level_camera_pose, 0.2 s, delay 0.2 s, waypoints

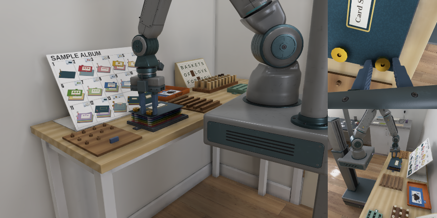R -63 272 884, 0 100 0, 91 0 -41, 35. Base. Camera 338, -1 29 96, 100 4 0
R484568471500600500591500459035 B500500500

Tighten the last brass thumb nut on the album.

R484568471500600500584500554035
